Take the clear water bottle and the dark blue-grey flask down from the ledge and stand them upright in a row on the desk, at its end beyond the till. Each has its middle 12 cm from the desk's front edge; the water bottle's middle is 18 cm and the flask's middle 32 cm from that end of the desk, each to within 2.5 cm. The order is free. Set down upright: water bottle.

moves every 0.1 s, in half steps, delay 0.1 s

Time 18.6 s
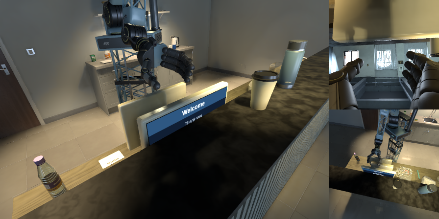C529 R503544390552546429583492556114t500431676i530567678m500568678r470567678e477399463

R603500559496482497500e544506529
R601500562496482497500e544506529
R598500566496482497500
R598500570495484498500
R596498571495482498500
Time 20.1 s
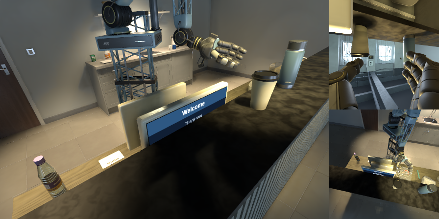C529 R580546444581536455550497587114t500431676i530567678m500568678r470567678e512406489

R605514553496484497500
R607516550497484499500
R609518544497486499500
R605518535
R598518527499494498500
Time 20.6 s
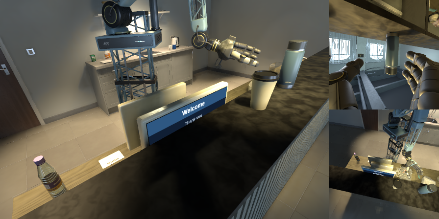C529 R605550455586534463540500592114t500431676i530567678m500568678r470567678e520413494

R580512514
R557510501
R529504496
hold
R500498500
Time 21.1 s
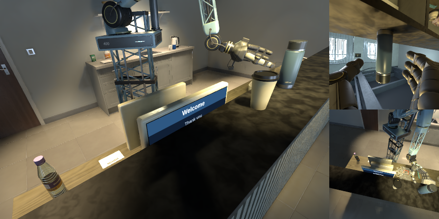C529 R621553457587534464538500593114t500431676i530567678m500568678r470567678e526420497

hold
hold
R519502492t500504500i500497500m500497500r500497500
R539504484t500507500i500493500m500493500r500493500
R565508473t500510500i500490500m500490500r500490500
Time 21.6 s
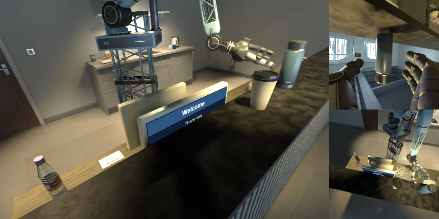C529 R624553456587534464538500593108t500433676i530565678m500565678r470564678e527421497

R578512468t500500501i500500499m500499500r500500499
R578510468t500504500i500499500m500498500r500499500
R567508474t500497500i500498500m500498500r500498500
R551504480t500502500i500494500m500495500r500494500
R535504486t500504500i500495500m500495500
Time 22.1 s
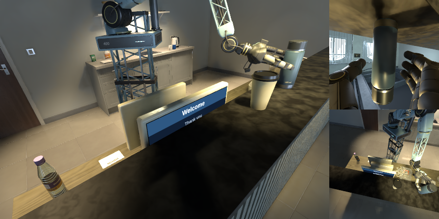C529 R641556449587534464538500593100t500436676i530560678m500560678r470560678e531428495

R518500491t500505500
R505500497
Rt500501500i500498500m500498500r500498500
Rt500507500i500495500m500495500r500495500
Rt500501500i500499500m500500501r500500501
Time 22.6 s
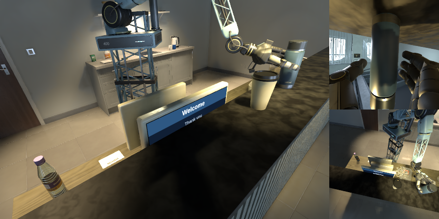C529 R644556447587534464538500593092t500440676i530555678m500555678r470555678e532431495

Rt500504500i500498500m500498500r500498500
Rt500505500i500495500m500495500r500496500
Rt500509500i500492500m500491500r500491500
Rt500511500i500489500m500489500r500489500
Rt500511500i500489500m500489500r500488500
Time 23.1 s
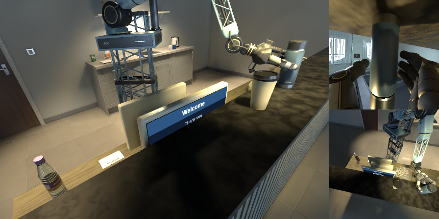C529 R644556447587534464538500593076t500448676i530548678m500548678r470548678e532431495

Rt500512500i500488500m500488500r500488500
Rt500503500i500493500m500501500r500488500
Rt500505499i500498500m500498499r500499500
Rt500515497i500494499m500493498r500497499
Rt500525494i500490498m500487498r500493498
Rt500527493i500487497m500486497r500489497
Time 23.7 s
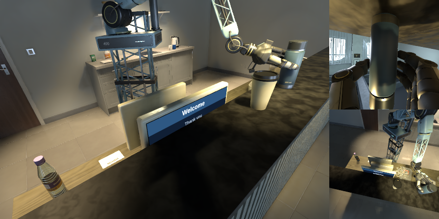C529 R644556447587534464538500593064t500455676i530541678m500542678r470538678e532431495

R500496500i500486497m500484497r500488497
R496486500i500485497
R490468498
R479450495
R468434490
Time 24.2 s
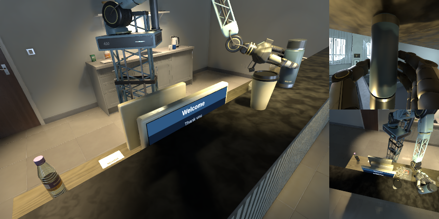C529 R643553447587534464538500593063t500456675i530541678m500542678r470538678e530427495

R460438489
R462448488
R473468492
R486484496
hold
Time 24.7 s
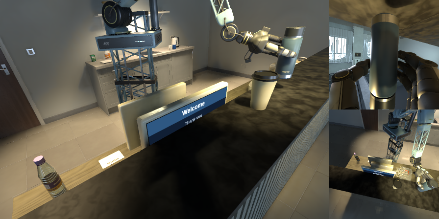C529 R635541445587534464538500593063t500456675i530541678m500542678r470538678e523417495

hold
hold
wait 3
R498496501
hold
hold
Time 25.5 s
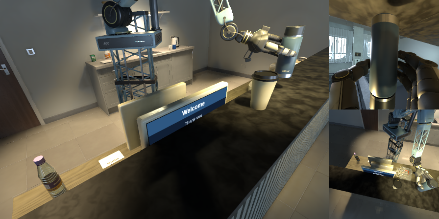C529 R635541445587534464538500593063t500456675i530541678m500542678r470538678e523417495

hold
R478478493500502500500
R458458488500506500500
R431436480500510500500
R416430478500512500500
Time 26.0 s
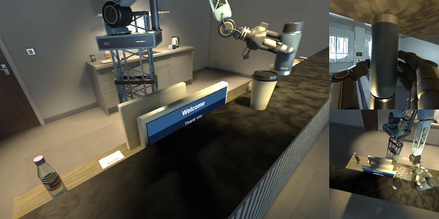C529 R628534443586534461541500591063t500456675i530541678m500542678r470538678e518410496

R407428474500514500500
R403434470500514500500
R399442467500514500500
R395448465500516500500
R395456463501516502500
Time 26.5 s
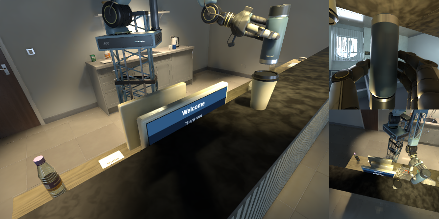C529 R607520436581534453550499586063t500456675i530541678m500542678r470538678e505396499

R394462461499516503500
R392470458498514501500
R390476454500514500500
R391480451500516500500
R392484449500516500500
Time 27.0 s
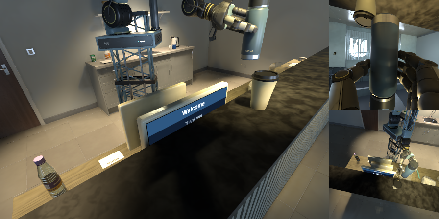C529 R580512426575535443561500580063t500456675i530541678m500542678r470538678e491385500

R393490448500516500500
R395492442500514500500
R396494440500514500500
R398496439500514500500
R398496439500516500500
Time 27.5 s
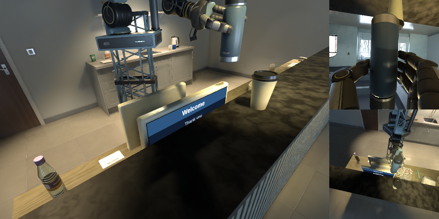C529 R551510410566534434571500571063t500456675i530541678m500542678r470538678e479380496

R399500438500516500500
R399502438500516500500
R399504438500516500500
R399506440500514500500
R397508441500514500500
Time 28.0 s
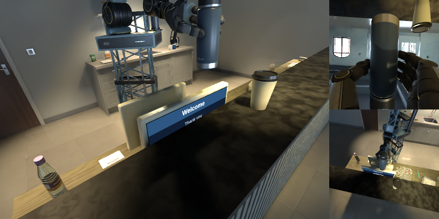C529 R528510396558535426579499562063t500456675i530541678m500542678r470538678e473380491

R397510441500516500500
R395510442501516502500
R395512447498516501500
R393514452498514501500
R393520455500514500500
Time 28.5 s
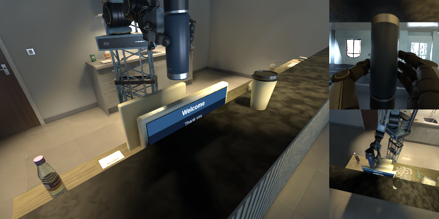C529 R502513382548534420586500551063t500456675i530541678m500542678r470538678e468381482

R393522459500516500500
R391524465500516500500
R390528472500516500500
R389534475500516500500
R390540479501514502500
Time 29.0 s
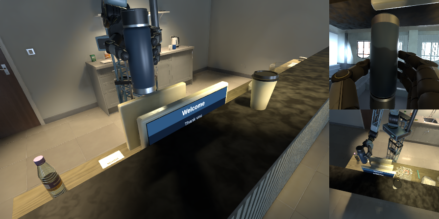C529 R472521372537535414592499539063t500456675i530541678m500542678r470538678e462388468

R392546484501514502500
R393550491500516500500
R397558498500516500500
R403564501500514500500
R408572505500514500500
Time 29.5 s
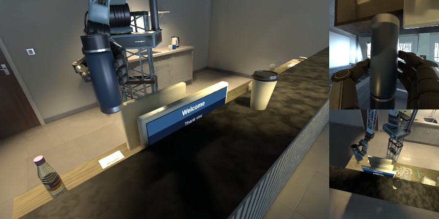C529 R446534370526535410596500528063t500456675i530541678m500542678r470538678e456399452

R410578509500516500500
R414582513498516501500
R421586517498514501500
R427590520501514502500
R431594523501516502500
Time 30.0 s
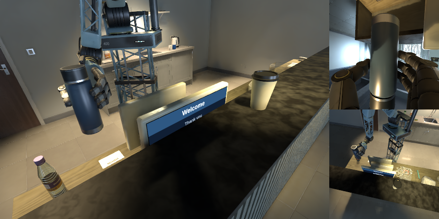C529 R425555373515535407599500516063t500456675i530541678m500542678r470538678e451421433

R434594526500516500500
R440598527500514500500
R441598529500514500500
R444600532500516500500
R448600534500516500500
